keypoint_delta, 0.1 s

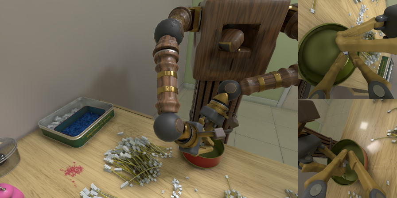R 187 381 352, 69 66 32, -30 65 -70, 0. L 162 397 389, -53 76 -38, -68 -65 -34, 6. Camera 1204, -1 50 87, 100 1 0

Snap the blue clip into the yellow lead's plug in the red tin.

R496502502501499504498505498 L506495491506503497498495493
